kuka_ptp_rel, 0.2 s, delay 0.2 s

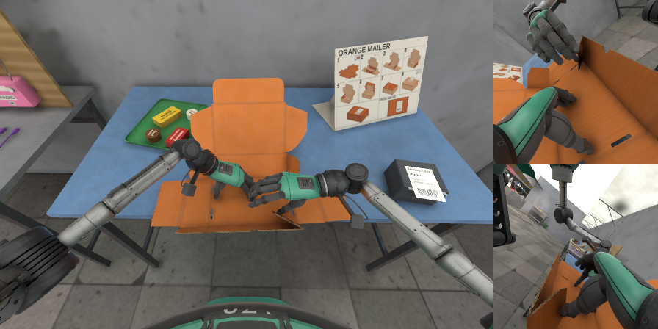R joints 13 40 -31 97 115 -65 -88, 357 -57 84, -4 62 -79, -5 78 62, 87, tips 14 -3 125, 21 99 126, 4 98 125, -13 99 122, -28 99 105. L joints 34 27 -47 86 72 -68 -58, 433 41 15, 0 -1 -100, 0 100 -1, 91, tips 16 7 125, 21 -99 126, 4 -99 124, -12 -101 122, -28 -100 105. Torso joints 326. Base. Head 0 48. Camera 98 0 577, 63 0 -77, 0 -100 0

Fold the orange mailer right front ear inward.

R: PTP_REL {A1 1.17, A2 -1.48, A3 2.71, A4 -4.67, A5 3.09, A6 -1.66, A7 -2.10}
R: GRIP(87.2)
R: SET_thumb({thumb_x -0.5, thumb_y -1.0, thumb_z -1.0})
L: GRIP(89.4)
